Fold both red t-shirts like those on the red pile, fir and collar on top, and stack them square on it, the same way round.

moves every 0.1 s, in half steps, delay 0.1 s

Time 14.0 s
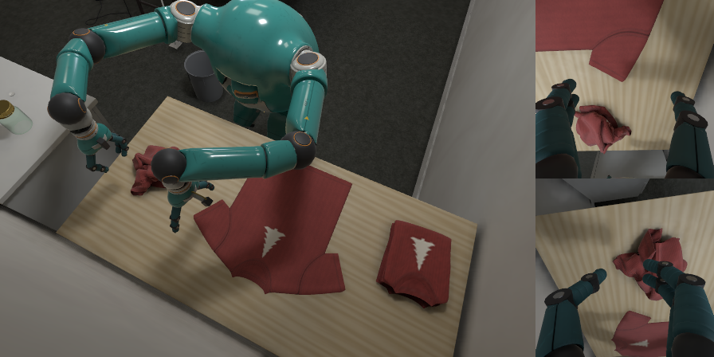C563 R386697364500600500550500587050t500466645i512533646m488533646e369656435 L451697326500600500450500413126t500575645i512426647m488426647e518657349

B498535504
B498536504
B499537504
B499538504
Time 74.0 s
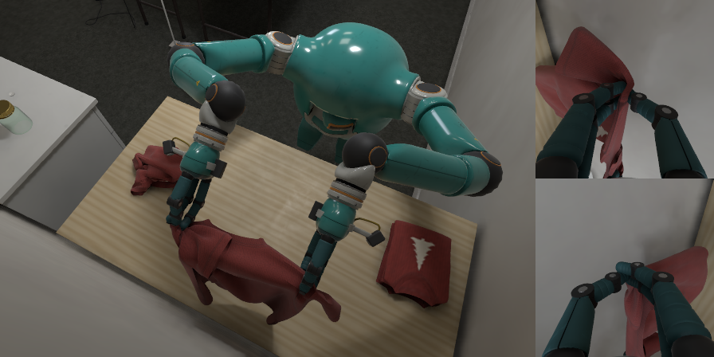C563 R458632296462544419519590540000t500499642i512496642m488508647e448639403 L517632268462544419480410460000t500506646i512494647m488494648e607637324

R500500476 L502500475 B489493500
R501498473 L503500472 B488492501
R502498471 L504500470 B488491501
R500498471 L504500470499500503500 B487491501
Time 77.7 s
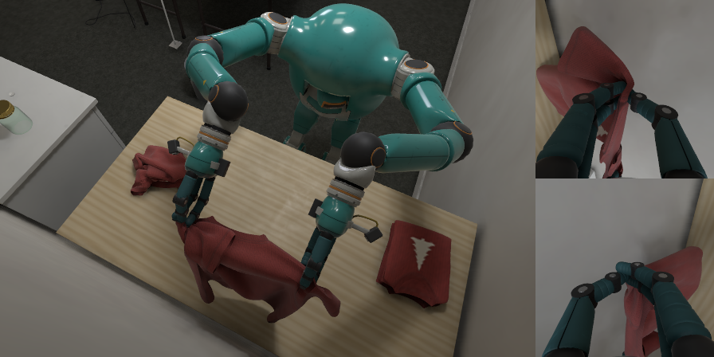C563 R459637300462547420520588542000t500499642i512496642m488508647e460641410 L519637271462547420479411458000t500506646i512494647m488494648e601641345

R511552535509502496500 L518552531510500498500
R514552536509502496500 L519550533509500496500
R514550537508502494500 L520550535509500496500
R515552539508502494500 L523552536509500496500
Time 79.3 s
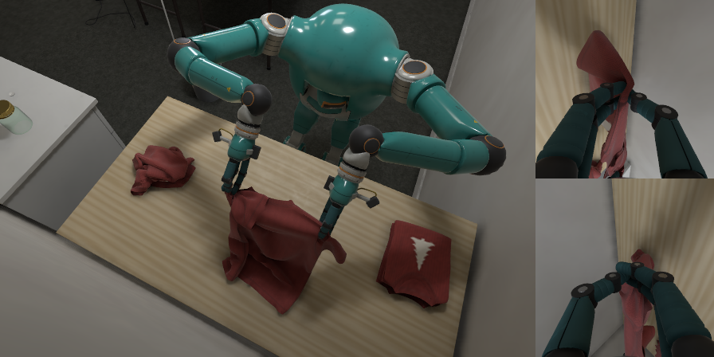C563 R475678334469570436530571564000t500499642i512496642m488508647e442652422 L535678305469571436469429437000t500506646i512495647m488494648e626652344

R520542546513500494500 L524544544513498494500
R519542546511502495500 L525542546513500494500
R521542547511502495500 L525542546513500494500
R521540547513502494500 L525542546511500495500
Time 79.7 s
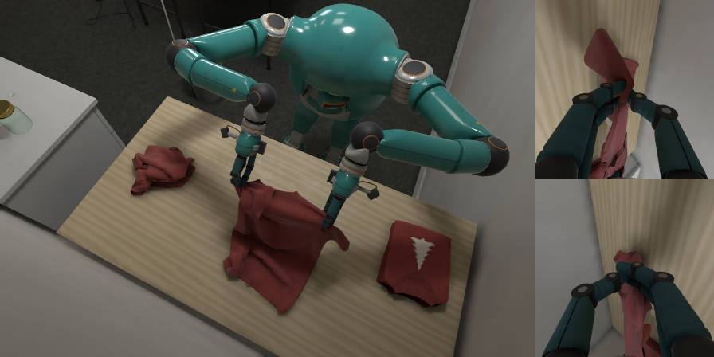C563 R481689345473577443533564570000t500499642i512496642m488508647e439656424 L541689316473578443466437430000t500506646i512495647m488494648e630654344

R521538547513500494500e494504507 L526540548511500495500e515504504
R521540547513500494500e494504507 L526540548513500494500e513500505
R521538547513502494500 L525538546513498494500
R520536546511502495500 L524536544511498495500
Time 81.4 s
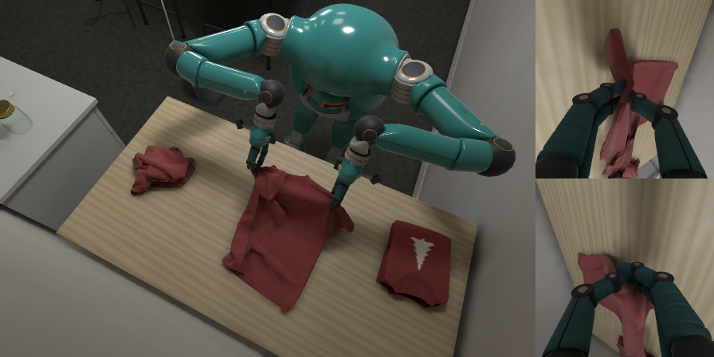C563 R489703363478587455538550578000t500499642i512496642m488508647e437659426 L550703334478587455462450422000t500506646i512495647m488494648e635656345

R502506510502500499500 L504506509498500496500
R507512516504500498500 L507512516499500492500
R511518524505500498500 L512518523497500488500
R513524529507500497500 L513524529497500484500
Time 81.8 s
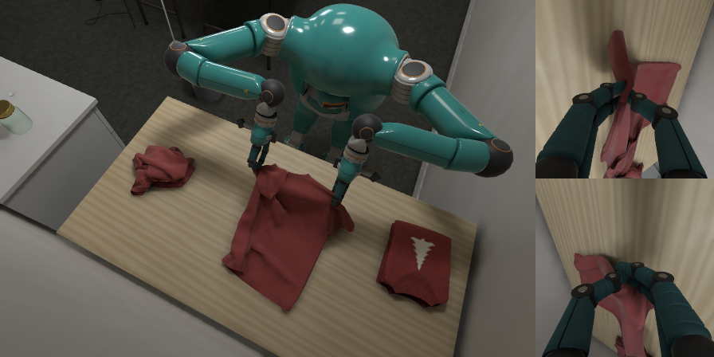C563 R490705366479588456538548579000t500499642i512496642m488508647e437659426 L551705337482587454460451422000t500506646i512495647m488494648e634657345

R514526531507500497500 L514526531496498482500
R514528531507500497500 L515528533496498482500
R514530531510500498500 L516530530496500482500e465504491
R513532529510500498500 L515532528496500482500e464502492
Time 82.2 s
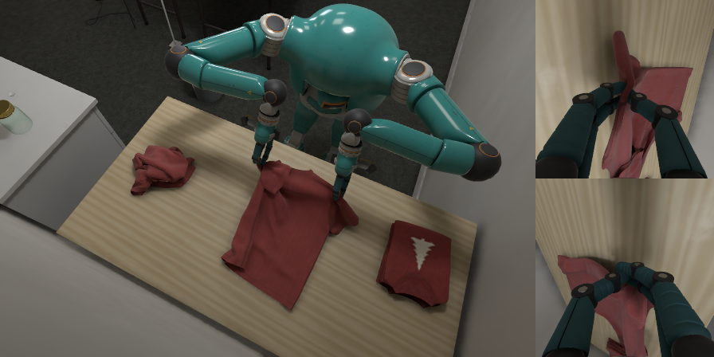C563 R493711372482590461540543581000t500499642i512496642m488508647e437662426 L554711344494587451455454424000t500506646i512495647m488494648e627658343

R513532529507500497500 L512534527497498484500
R512534527508500494500 L510534528501498487500
R510534526509498496500 L508534527502498490500e470504496
R505536526509500496500 L506536528503498492500e470498496
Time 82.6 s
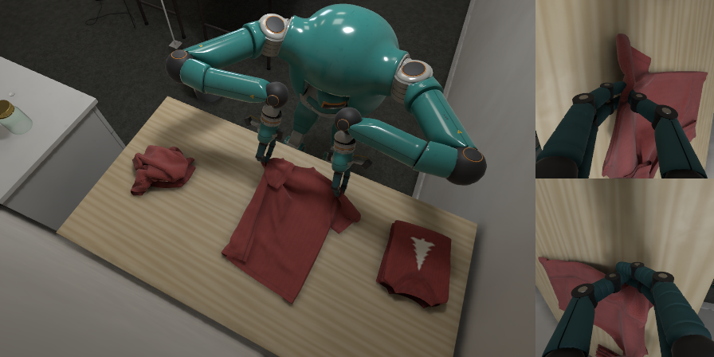C563 R496719380485594468541535584000t500499642i512496642m488508647e436666426 L557719350505587451450459423000t500506646i512495647m488494648e617660341

R502536525509500496500 L503534527504498494500e471500500
R499534522509500496500 L500532524504500494500
R497530519507500497500 L499528518505500496500e477506497
R497518512504500498500 L499518512503498497500e482496499
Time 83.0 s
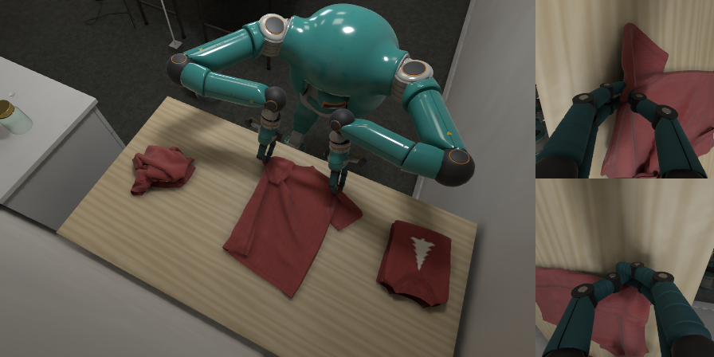C563 R497726384487596474542529586000t500499642i512496642m488508647e435669427 L557725355508588453449463422000t500506646i512495647m488494648e612660340

R500512509 L500512509e487492499
R500506504502500499500 Le494494501
hold
hold
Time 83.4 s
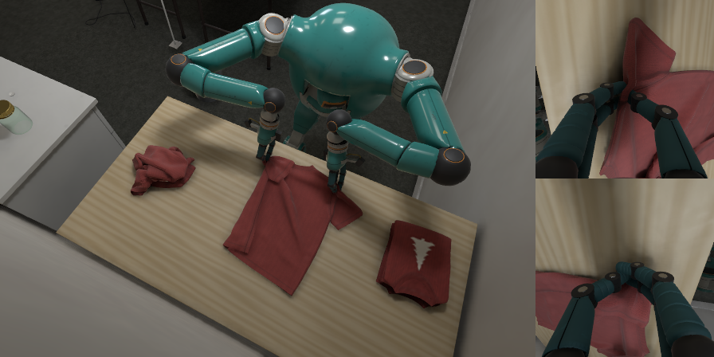C563 R496728386488596475542528586000t500499642i512496642m488507646e435671428 L557728357510588453449464422000t500506646i512495647m488494648e609659340

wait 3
Rm500478489 Lt500487494
Rt500511493i500497498m500485492 Lt500492496i500506497m500506497
Rt500498501i500507503m500496498 L500500500t500500498i500499498m500499498
Rt500490504i500514505m500503500 Lt500506499i500495499m500495499
Rt500488504m500504500 Lt500506500i500494500m500494500
Rt500487504i500512504m500504500 Lt500506500m500495500
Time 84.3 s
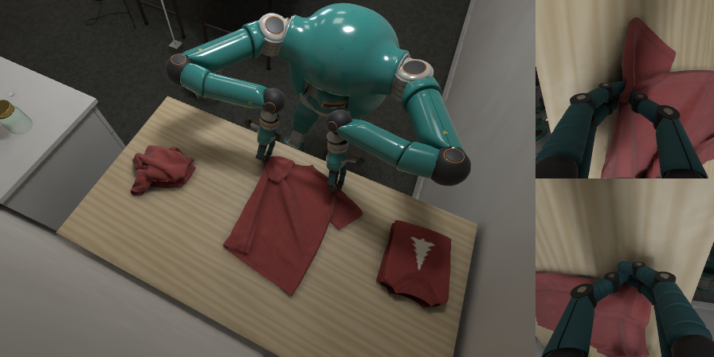C563 R496728386488596475542528586000t500496643i512500643m488509646e435671428 L557728357510588453449464422001t500509645i512492646m488492646e609659340

Rt500489503 Lt500502500i500498500m500498500
Rt500498501m500503501
Rt500499499i500504500m500506500 Lt500502500i500498500m500498500
Rm500506501
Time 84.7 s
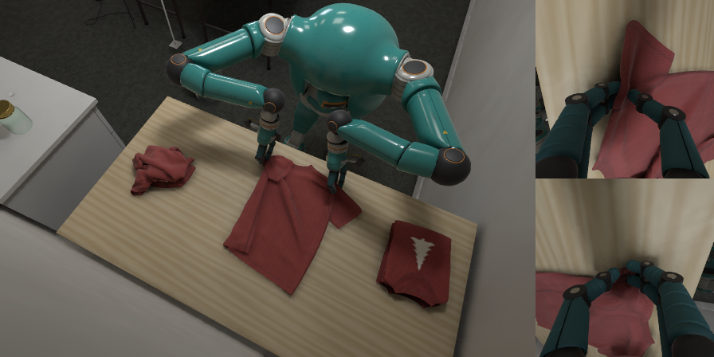C563 R496728386488596475542528586009t500485646i512511646m488511646e435671428 L557728357510588453449464422007t500513645i512489646m488488647e609659340

R501500502t500500499m500506500 Li500498500
Rm500505501
Rt500497500i500503500m500507501 L501500502t500503500i500497500m500497500
Li500497500m500497500
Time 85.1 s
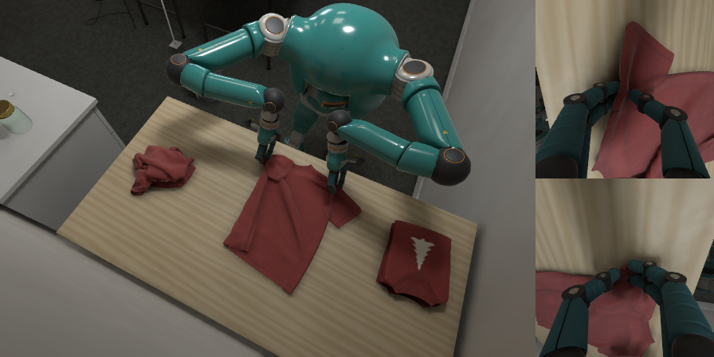C563 R497728386488596475542528586012t500485645i512514646m488515646e435671428 L557728357510588453449464422011t500515645i512487646m488487647e609659340

R501500502t500495500i500505500m500508501 L501498502t500505500i500495500m500495500
L501498502
R502500504502500499500t500495500i500505500m500509500 L502498504504500500500t500504500i500495500m500495500
R502496505507500497500t500497500 L504496505512498501500t500503500i500496500m500496500
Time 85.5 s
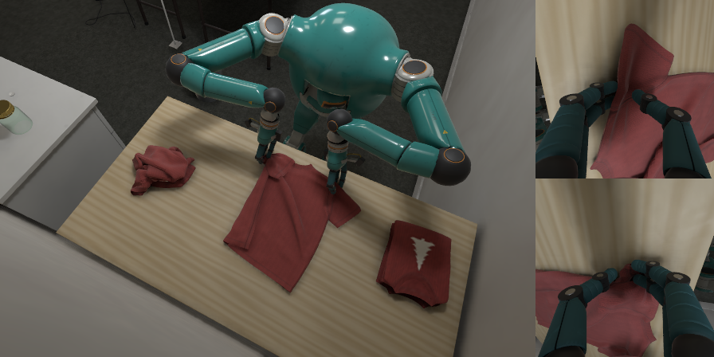C563 R497728386488596475542528586022t500480645i512518646m488520646e435671428 L557727357510588453449464422020t500519645i512482646m488482647e609659340

R504490509513500494500t500495500i500505500m500509500 L505492506519496503500t500504500i500495500m500495500
R506484513515500493500m500507501 L508486512521496504500t500504500i500496500m500496500
R505480515514500492500t500495500i500505500m500508500 L511480515522496505500t500505500i500496500m500496500
R504478518514500492500i500504500m500501500 L510476513522496505500t500504500i500496500m500496500
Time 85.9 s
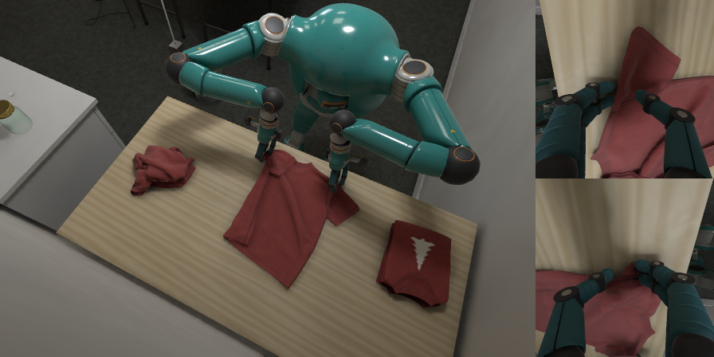C563 R498726388491598483543519588033t500475645i512523646m488528646e434669428 L558726359509593465452473417030t500524645i512477647m488477647e615658341

R502474514513500494500t500495500i500506500m500501500 L509474509521498504500t500504500i500495500m500495500
R499470507509500496500i500504500m500498500 L506472504519498504500t500504500i500495500m500495500
R496466502505500498500t500495500i500505500m500501500 L504468498515498504500t500504500i500496500m500496500
R491460500 L501462493511498506500t500505500i500496500m500496500
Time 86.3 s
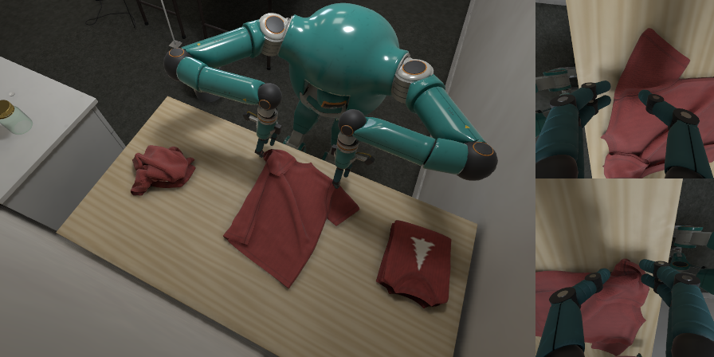C563 R498720391496600492543509590042t500470645i512529646m488531646e434666429 L560720362506598480455485412040t500529645i512472647m488472647e624655342

R487454495t500495500i500505500m500504500 L500454489510500507500t500505500i500496500m500496500e530478513
R483446490e499466512 L498446486507500506500t500505500i500495500m500495500e524474514
R480442489t500495500i500505500m500505500 L494440481507500506500t500504500i500495500m500495500e521474513
R478438486 L493438479507500506500t500504500i500496500m500496500
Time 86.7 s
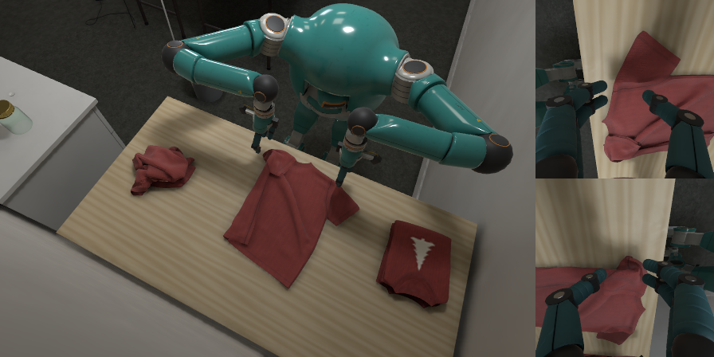C563 R495710391497600493543508590051t500465645i512533646m488533646e433661432 L560710360501599487456489411050t500534645i512467647m488467647e630651345

R477442484498500501500t500497500i500504500m500504500 L494442476507500506500t500504500i500496500m500496500
R484458488 L495458483504500505500
R490474491 L497472488t500501500
R496488495 L498486495501500502500
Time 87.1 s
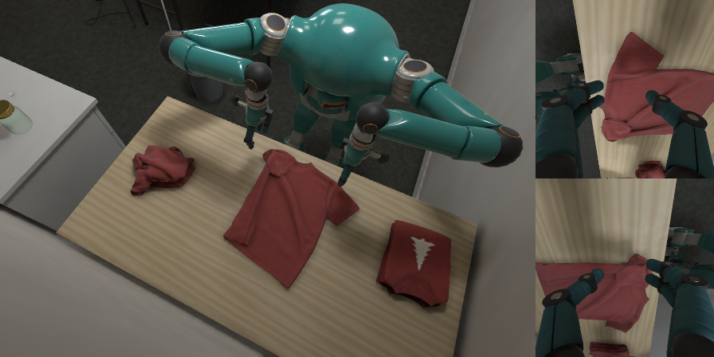C563 R491698388496600492543509590059t500462645i512537646m488537646e433655434 L559698355497600492456491410059t500539645i512463647m488463647e633647347

hold
R500500500
hold
L502502499
R504502498 L501506497
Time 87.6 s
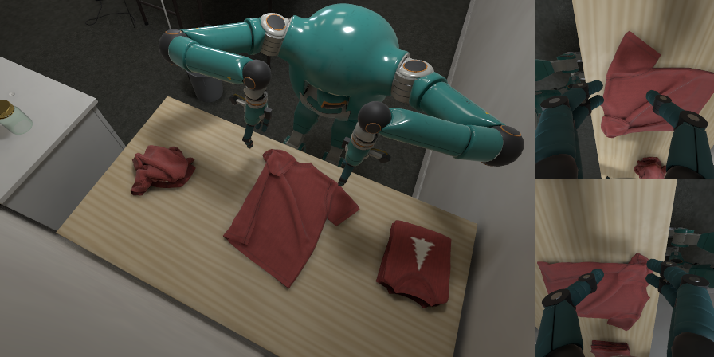C563 R490697387496600492543509590059t500461645i512538646m488538646e433655434 L558696355496600492456491410060t500539645i512462647m488462647e634647347

R510504493i500499500m500499500 L501510493t500499500i500501500m500501500
R516508486502500499500 L503516488502500499500
R523512483t500501500 L507524482
R530516478504500498500t500505500i500497500m500497500 L507534477504500498500t500495500i500504500m500504500
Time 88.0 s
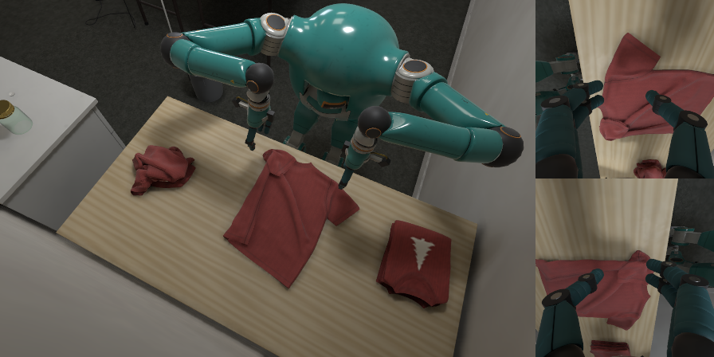C563 R493698385497600493543508590059t500461645i512538646m488537646e435655431 L559699353496600493456492410059t500538645i512463647m488463647e634648347

R537520475504500498500t500501500i500499500m500500501 L507540473504500498500t500499500i500501500m500501500
R538526472504500498500t500505500i500496500m500496500 L509544470504500498500t500496500i500503500m500503500
R538532472504500498500t500501500i500499500m500499500e526514460 L509548470504500498500t500499500i500501500m500501500
R535536476504500498500t500504500i500497500m500497500e524512465 L508548474504500498500
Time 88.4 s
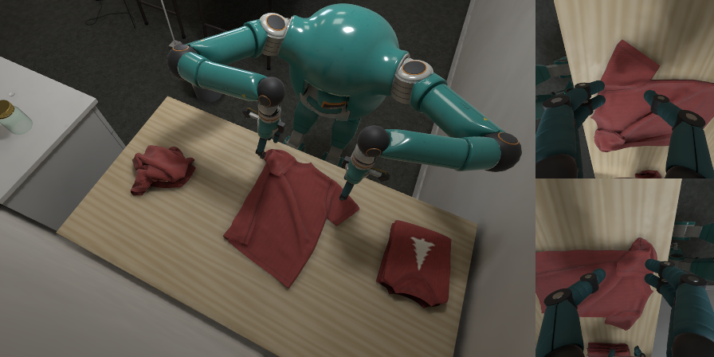C563 R502704379498600496543504590052t500466645i512535647m488535647e441659420 L561710346498600496456496410053t500535645i512465647m488465647e637654346

R530538480504500498500t500501500i500499500m500499500 L507546477504500498500t500499500i500501500m500501500
R525538482503500497500t500499500i500499500m500499500 L504544481504500498500i500502500
R522540486503500497500t500499500m500499500 L502544486503500497500
R516542491 L500542491i500501500m500501500
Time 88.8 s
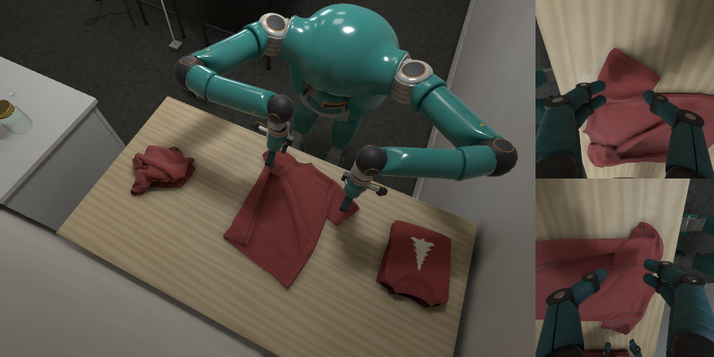C563 R507711375499600499543501590051t500466645i512534647m488534647e445662416 L563718342499600499456499410051t500534646i512466647m488466647e637657346

R513546494502500499500 L499540494502500499500e497508497
R509546496 L500536496e499506498
R505542498 L500530496e501514497
R504536498 L499526498e501514497
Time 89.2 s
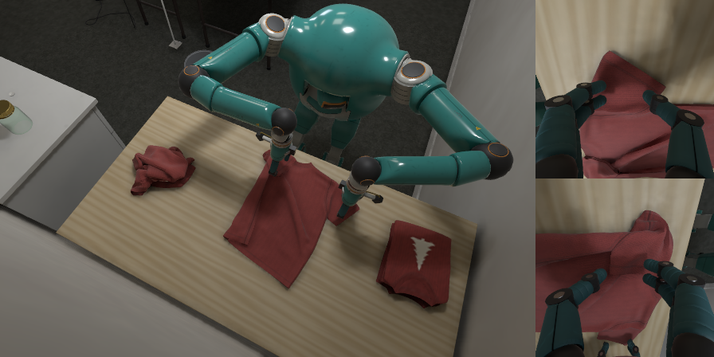C563 R510721374500600500544500590051t500466645i512534647m488533647e447667413 L563727341501600500456500410051t500534646i512467647m488466647e636660345

R504530498 L499518498
R500522500 L500512500
R500512500 L500506500
hold
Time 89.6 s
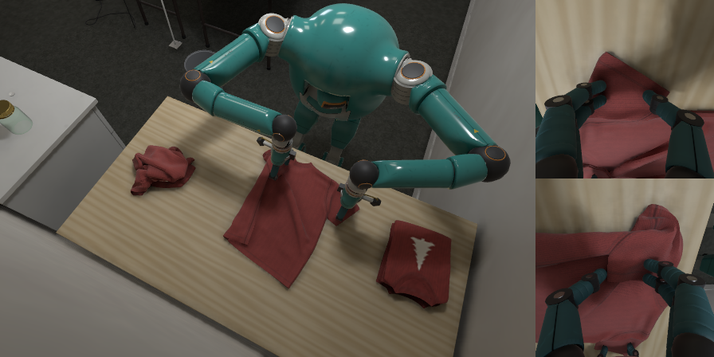C563 R510727374500600500544500590051t500466645i512534647m488533647e447671412 L563731340500600500456500410051t500534646i512467647m488466647e636662344

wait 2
R500500500 L500502500
R500502500t500502500i500497500m500498500
R499502498t500504499m500497499
Rt500509498i500494499m500493499
Rt500511498i500492499m500491499 Lm500501500
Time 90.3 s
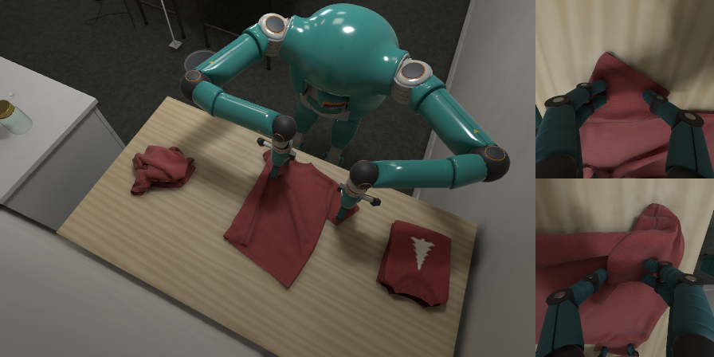C563 R510728374500600500543500590048t500467645i512532647m488532647e447672412 L563731340500600500456500410051t500534646i512467647m488466647e636663344

Rt500509499i500492499m500492499
Rt500506499i500494499m500494499
R499498498t500503500
Rt500499500i500499500m500500501 Lm500501499
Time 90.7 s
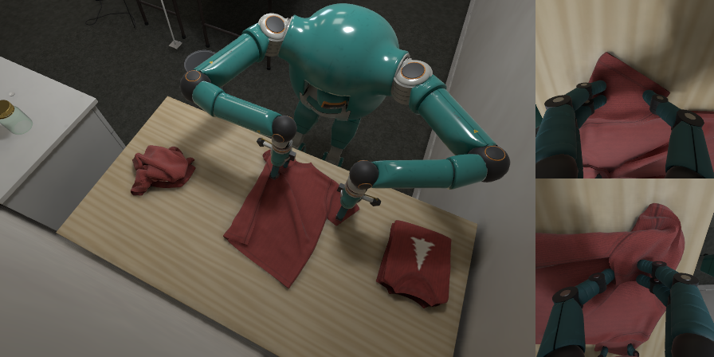C563 R510728374500600500543500590028t500478643i512524645m488523645e447672412 L563731340500600500456500410050t500534646i512467647m488467647e636663344

R499500498t500495502i500502501m500503501
R499500498t500493502i500504501m500505501 Lt500501500
Ri500504501
Lm500499501
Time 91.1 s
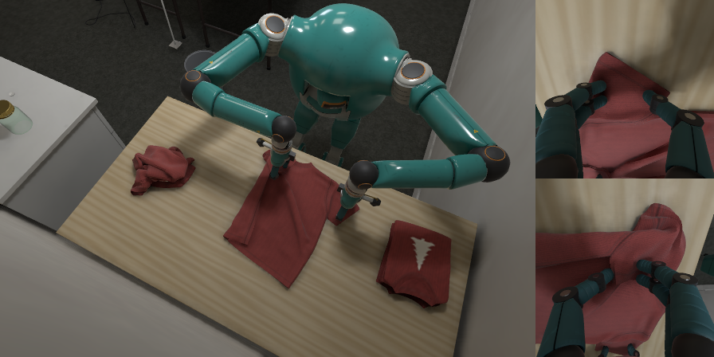C563 R510727373500600500543500590033t500475645i512525646m488524646e447671412 L563731340500600500456500410050t500534646i512467647m488468646e636663344

Rt500500501i500501500m500500501
Rt500504499i500497500m500497500
R499500498t500508498i500494499m500494499
Rt500510497i500492498m500492498
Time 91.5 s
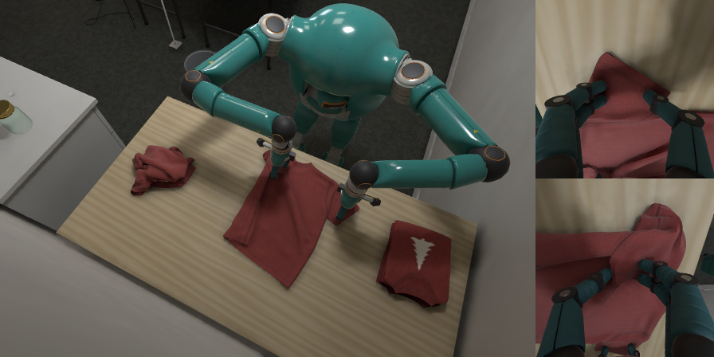C563 R510727373500600500543500590031t500476645i512524646m488524646e447671412 L563731340501600500456500410051t500535645i512467647m488467647e636663344

Rt500506499i500495499m500495499
Rt500502500
Ri500499501 Lt500499500
R499500498
R499498498
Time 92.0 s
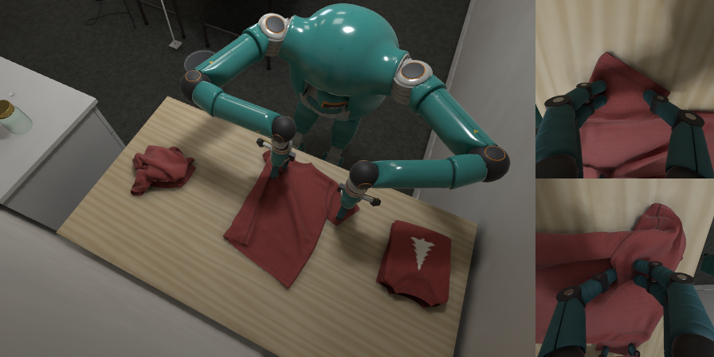C563 R510727373500600500543500590021t500482644i512520646m488519645e447671412 L563731340500600500456500410051t500534645i512467647m488467647e636663344

R499498498t500500501m500500501
Rt500499501
hold
Rt500501500i500499500m500499500
R499500498t500503499i500497499m500497499
Rt500505499i500496499m500496499 Lm500499500
